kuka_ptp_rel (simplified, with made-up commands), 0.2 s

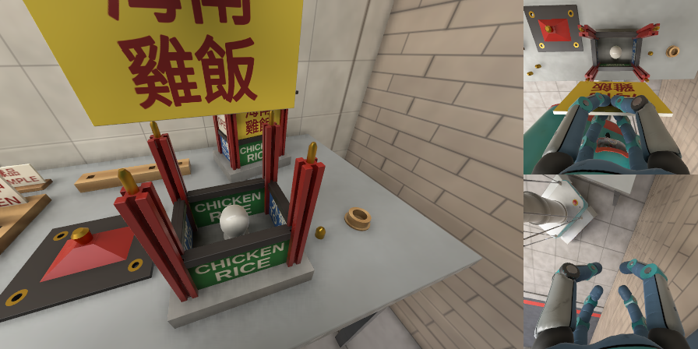R joints 109 114 -93 137 -68 89 -52, 273 -400 323, 0 0 -100, 8 -100 0, 37, tips 0 -25 123, 25 0 124, 0 25 123, -25 0 123. L joints 97 45 -55 127 -67 99 93, 280 101 356, -1 0 -100, 97 -23 -1, 5, tips 0 10 123, 10 0 123, 0 -9 123, -9 0 122. Torso joints 419. Base. Head 15 35. Camera 162 22 308, 79 21 -57, 26 -97 0

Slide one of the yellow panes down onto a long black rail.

R: PTP_REL {A1 0.02, A2 -0.02, A3 0.02, A4 0.02, A5 0.01, A6 0.01, A7 0.05}
R: GRIP(36.8)
L: PTP_REL {A1 -0.43, A2 -2.52, A3 -1.96, A4 -0.96, A5 -2.58, A6 -1.01, A7 0.60}
L: GRIP(0.0)
